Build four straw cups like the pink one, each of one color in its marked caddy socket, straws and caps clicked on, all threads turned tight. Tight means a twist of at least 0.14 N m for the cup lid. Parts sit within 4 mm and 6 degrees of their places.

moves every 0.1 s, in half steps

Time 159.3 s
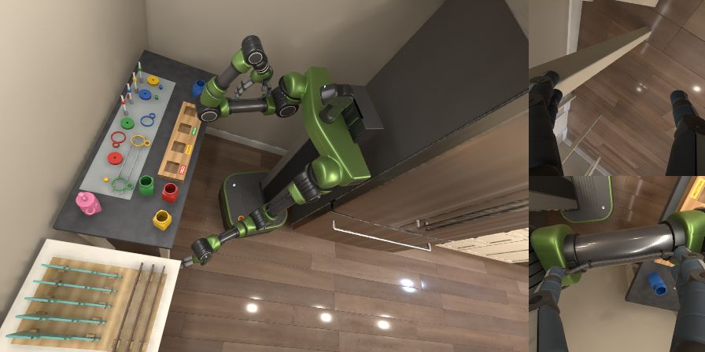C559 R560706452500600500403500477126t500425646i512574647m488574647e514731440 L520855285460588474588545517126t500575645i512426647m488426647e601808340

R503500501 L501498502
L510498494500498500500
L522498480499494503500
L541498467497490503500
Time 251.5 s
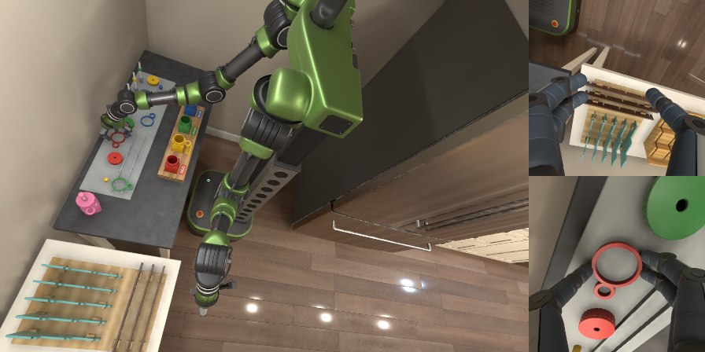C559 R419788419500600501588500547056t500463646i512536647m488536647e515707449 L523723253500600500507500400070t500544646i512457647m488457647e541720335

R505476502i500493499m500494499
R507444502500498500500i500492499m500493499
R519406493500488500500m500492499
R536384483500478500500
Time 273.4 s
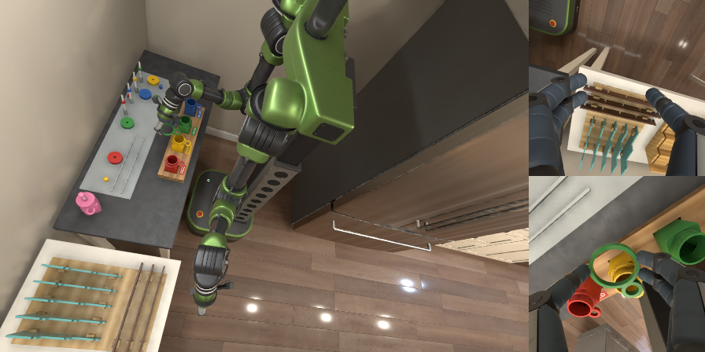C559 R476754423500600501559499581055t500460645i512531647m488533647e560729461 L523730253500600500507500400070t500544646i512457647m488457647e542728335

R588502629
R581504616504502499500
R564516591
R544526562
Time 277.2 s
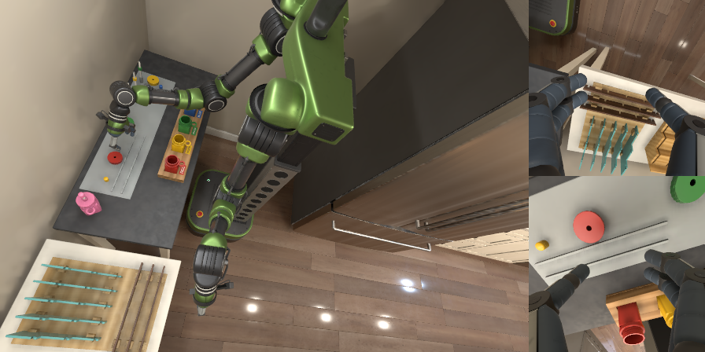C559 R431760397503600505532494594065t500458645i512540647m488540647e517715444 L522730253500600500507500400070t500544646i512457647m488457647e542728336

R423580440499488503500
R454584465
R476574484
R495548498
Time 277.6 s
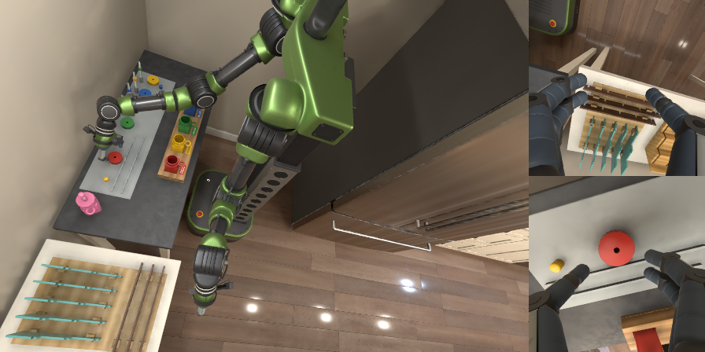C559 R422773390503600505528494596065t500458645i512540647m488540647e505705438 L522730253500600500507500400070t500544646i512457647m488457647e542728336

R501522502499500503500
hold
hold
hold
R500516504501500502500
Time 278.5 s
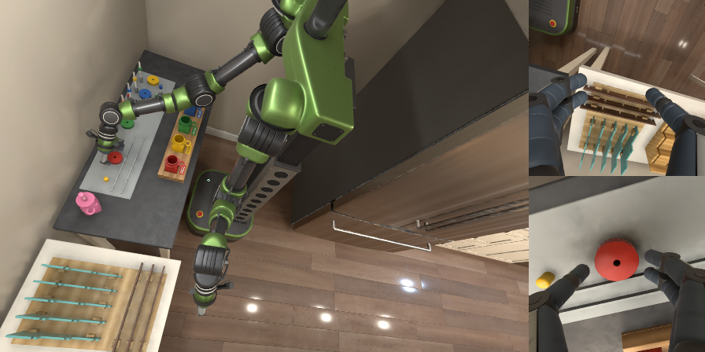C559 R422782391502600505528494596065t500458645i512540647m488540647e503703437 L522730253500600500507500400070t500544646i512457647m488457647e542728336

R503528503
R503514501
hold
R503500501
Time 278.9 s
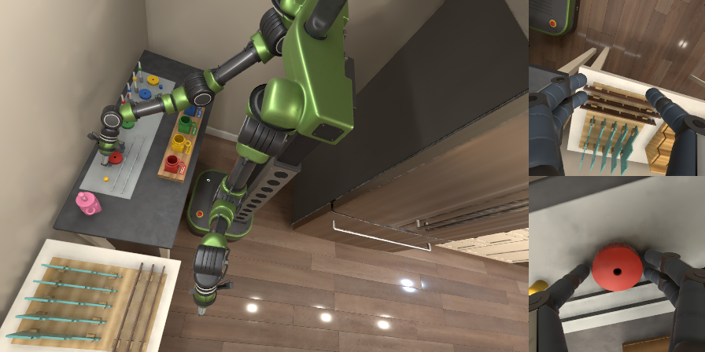C559 R422787391501600505528495596065t500458645i512540647m488540647e502702437 L522730253500600500507500400070t500544646i512457647m488457647e542728336

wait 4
R503496501
hold
hold
hold
Rt500504501i500496500m500496500
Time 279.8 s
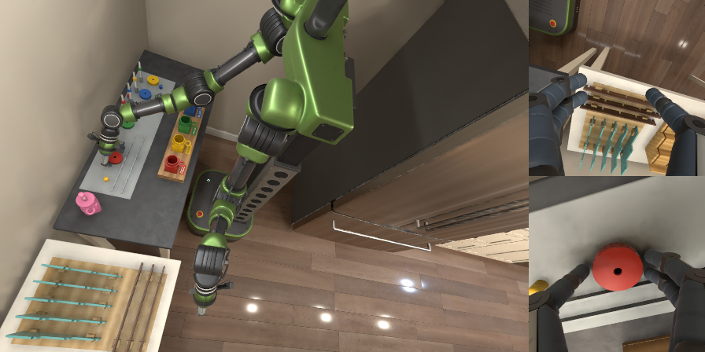C559 R422787391501600505528495596065t500458645i512540647m488540647e502702437 L522730253500600500507500400070t500544646i512457647m488457647e542728336

Rt500505501i500495500m500495500
Rt500505500i500495500m500495500
Rt500505500i500495500m500495500
Rt500505500i500495500m500495500
Rt500501500i500494500m500499500
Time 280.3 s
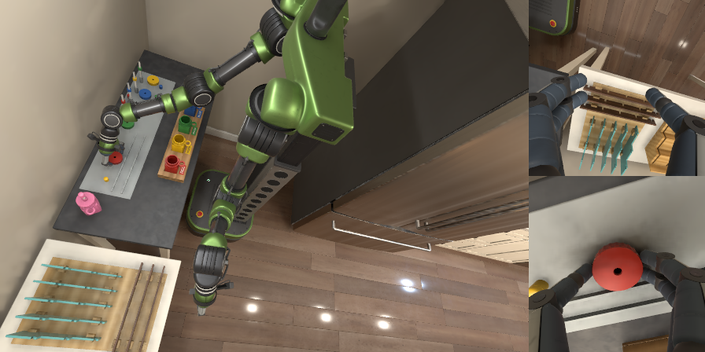C559 R422787391501600505528495596054t500464646i512534647m488535647e502702437 L522730253500600500507500400070t500544646i512457647m488457647e542728336

Rt500502499i500498499m500498499
Rt500506499i500497499m500496499
Rt500510498i500495499m500493499
Rt500510498i500494499
Rt500510498i500493499m500492499
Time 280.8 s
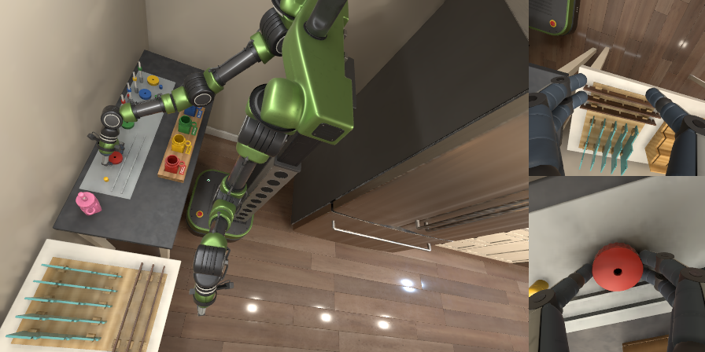C559 R422787391501600505528495596052t500465645i512534647m488535647e502702437 L522730253500600500507500400070t500544646i512457647m488457647e542728336

hold
hold
R503494501 L503494501
R503482501e495480498 L503482501e499484496
R503466503e495462498 L503466501e499466498
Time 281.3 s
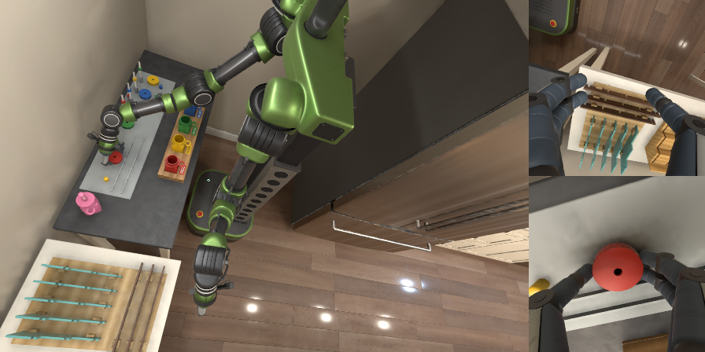C559 R422785391501600505528495596052t500465645i512534647m488535647e502702437 L522729253500600500507500400070t500544646i512457647m488457647e541727335

R503448503e496448500 L503450503e499450498
R503436503e500448500 L503438503e497446493
R503436503e500448500 L503436503e496446491
R503440501e497448499 L503440501e497448493
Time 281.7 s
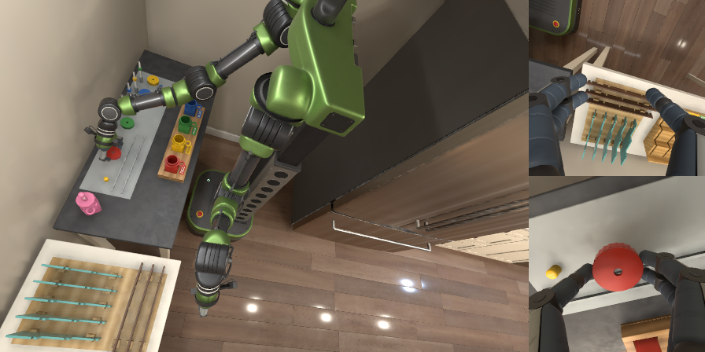C559 R422775391501600505528495596052t500465645i512534647m488535647e503694437 L523718253500600500507500400070t500544646i512457647m488457647e541718335

R503446501e497446499 L503446501e498448494
R503448501e497446497 L503448501e499450496
R503450501e495446498 L503450501e499450498
R503452503e495446498 L503452503e500450500
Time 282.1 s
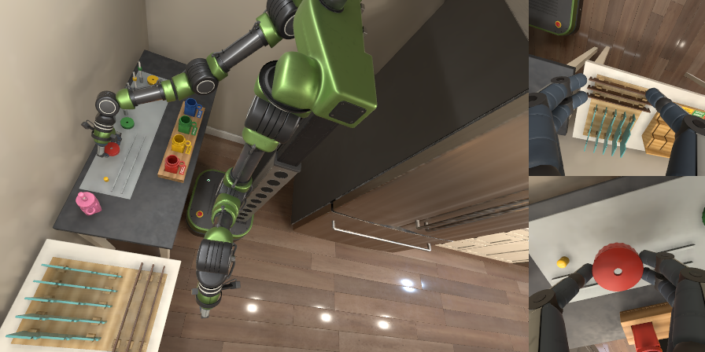C559 R422767391501600505528495596052t500465645i512534647m488535647e503685437 L522710253500600500507500400070t500544646i512457647m488457647e541709334

R503460503e492440497 L503460503e500452506
R503474503e490454497 L503476503e500466506
hold
hold
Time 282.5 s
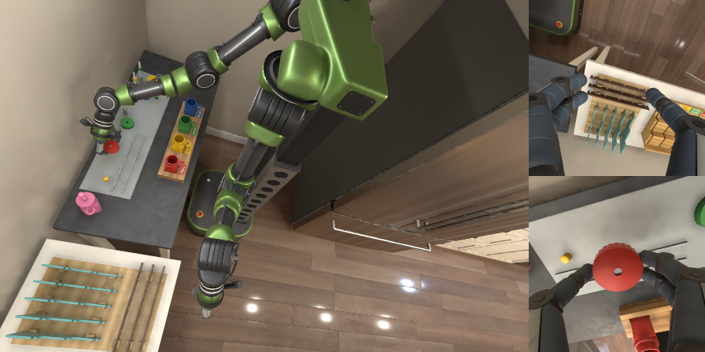C559 R422762391501600505528495596052t500465645i512534647m488535647e502677437 L523705253500600500507500400070t500544646i512457647m488457647e542703336

hold
hold
hold
R512476502500494500500
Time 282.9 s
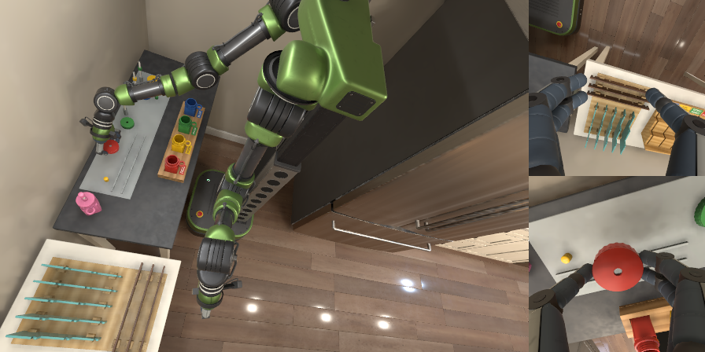C559 R422762391501600505528495596052t500465645i512534647m488535647e502677437 L522705253500600500507500400070t500544646i512457647m488457647e542703336

R524458501500488500500
R552452501500474500500
R578460501500460500500
R602476502500446500500
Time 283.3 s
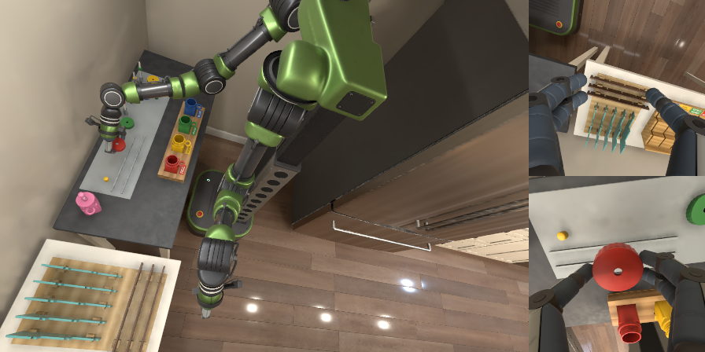C559 R431754391500600505511495599052t500465645i512534647m488535647e510685439 L523705253500600500507500400070t500544646i512457647m488457647e542703336

R612488501500440500500
R618496500500436500500
R618498500500434500500
R619500502500434500500
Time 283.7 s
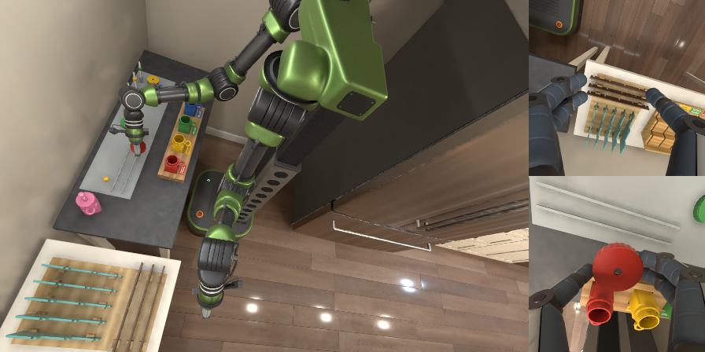C559 R451754391497600504472495596052t500465645i512534647m488535647e524694443 L523705253500600500507500400070t500544646i512457647m488457647e542703336

R618500500500434500500
R618500500500436500500
R617500501500436500500
R610500501501438497500
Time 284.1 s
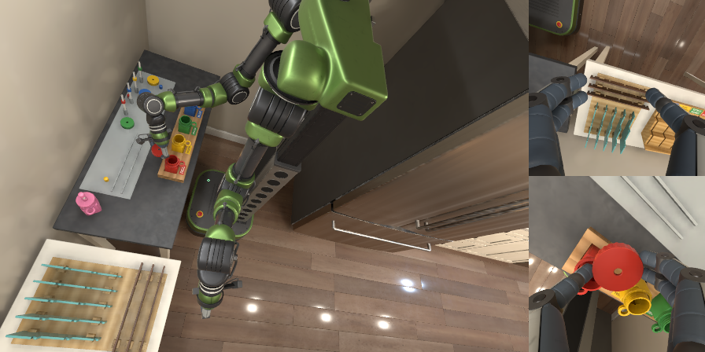C559 R472754391494600503437494578052t500465645i512534647m488535647e537699447 L523705253500600500507500400070t500544646i512457647m488457647e542703336

R602500502501444497500
R584498501499454498500
R563500501500466500500
R537498500500480500500
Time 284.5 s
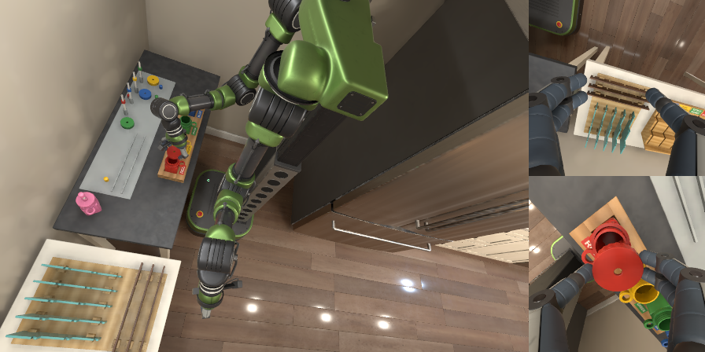C559 R486754391494600501419494558052t500465645i512534647m488535647e545702449 L523705253500600500507500400070t500544646i512457647m488457647e542703336

R518500502
hold
hold
hold
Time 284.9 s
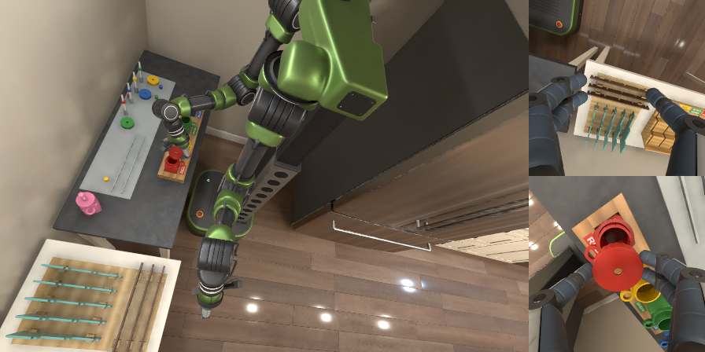C559 R487754391494600501417494556052t500465645i512534647m488535647e546702450 L522705253500600500507500400070t500544646i512457647m488457647e542703336

R496500495499484498500
R493500488500468500500
R489506483498456501500
R491512482498456501500
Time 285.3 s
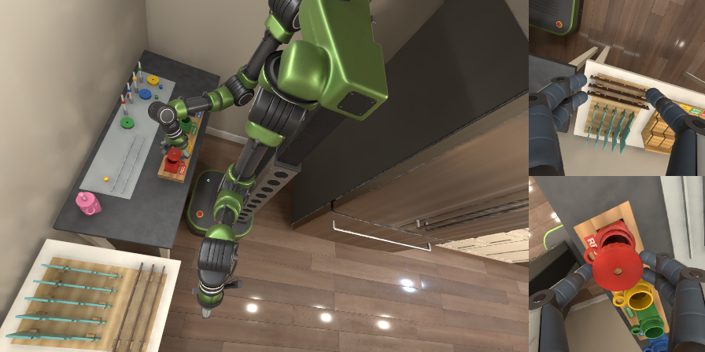C559 R485755388494600500408495540052t500465645i512534647m488535647e543701447 L523705253500600500507500400070t500544646i512457647m488457647e542703336

R492520486498462501500
R494526491500472500500
R499528496500484500500
R500528500500492500500
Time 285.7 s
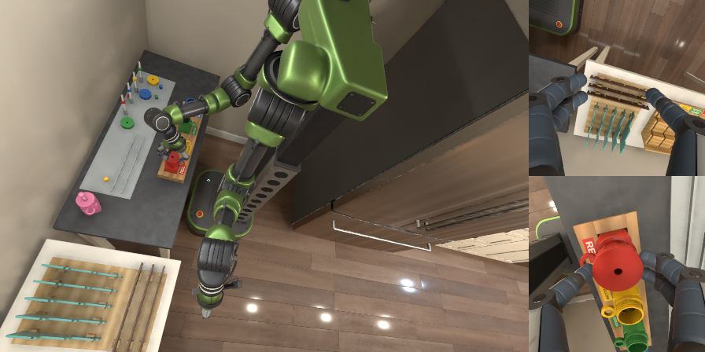C559 R484759386495600499403495525052t500465645i512534647m488535647e539699444 L523705253500600500507500400070t500544646i512457647m488457647e542703336

R503524501
R503518501
R503510501
hold
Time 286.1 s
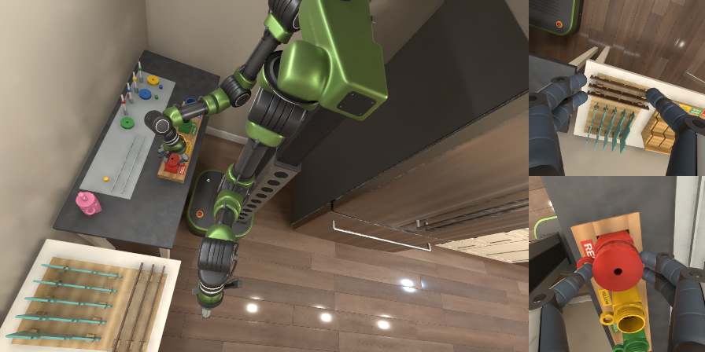C559 R484762386494600499403495524052t500465645i512534647m488535647e539699443 L523705253500600500507500400070t500544646i512457647m488457647e542703336

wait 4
R501502504
hold
hold
R501502502500534500500
R501502502500570500500
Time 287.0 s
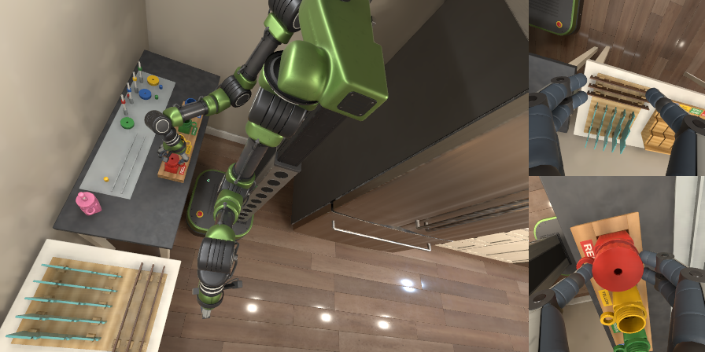C559 R484763386494600499404495528052t500465645i512534647m488535646e539699444 L523705253500600500507500400070t500544646i512457647m488457647e542703336

R501502502500598500500
R501502504500608500500
R501502504500612500500
R501502502500614500500
